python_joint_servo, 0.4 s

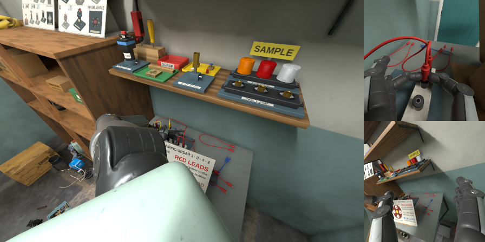R joints -16 51 51 142 -53 29 -165, 407 -222 576, 51 86 -7, 80 -50 -34, 126, tips 0 -75 145, 23 74 147, 0 74 147, -23 74 147. L joints -30 61 2 55 -43 69 97, 336 560 114, 71 -65 -29, -68 -73 -3, 8, tips 0 14 129, 23 -78 145, 0 -11 131, -23 -78 145. Torso joints 939. Base. Head 61 43. Camera 91 73 811, 35 64 -68, 88 -48 0
right.servo_j([-0.272, 0.891, 0.894, 2.477, -0.930, 0.509, -2.887])
right.gripper.move(0.126)
right.move_thumb(0.000, -0.075, 0.145)
right.move_index(0.023, 0.074, 0.147)
right.move_middle(0.000, 0.074, 0.147)
right.move_ring(-0.023, 0.074, 0.147)
left.servo_j([-0.519, 1.073, 0.031, 0.964, -0.751, 1.204, 1.685])
left.gripper.move(0.008)
left.move_thumb(0.000, 0.014, 0.129)
left.move_index(0.023, -0.078, 0.145)
left.move_middle(0.000, -0.011, 0.131)
left.move_ring(-0.023, -0.078, 0.145)
torso.move(0.939)
base.move(0.000, 0.000, 0.000)
head.move(1.067, 0.752)

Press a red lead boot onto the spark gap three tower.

right.servo_j([-0.270, 0.894, 0.891, 2.477, -0.929, 0.507, -2.885])
left.servo_j([-0.493, 1.074, -0.007, 0.943, -0.739, 1.215, 1.687])
left.gripper.move(0.000)
left.move_thumb(0.000, -0.004, 0.117)
left.move_middle(0.000, 0.016, 0.111)
head.move(1.065, 0.751)
